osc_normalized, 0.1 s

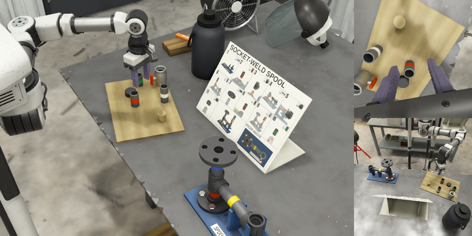R 689 94 179, 0 -1 -100, -98 -22 0, 48. Base. Camera 13 -904 1045, 48 58 -66, 76 -65 -1

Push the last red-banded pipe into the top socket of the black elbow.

[0.022, 0.131, -0.088, 0.007, 0.009, 0.053, 0.12, 0.000, 0.000, 0.000]
